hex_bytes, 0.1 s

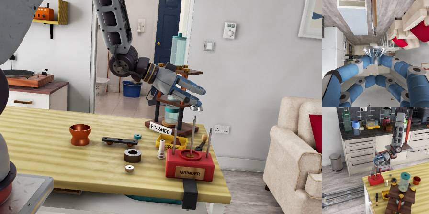R 136 193 868, 93 36 6, -6 -2 100, 15, tips 19 -15 146, 18 16 146, -18 6 142, -18 -6 142. Base. Camera 454, 3 26 96, 100 -10 0

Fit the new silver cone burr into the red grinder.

8197FF80C8257FC80DFF0800800800800800800800800800800800800800800800
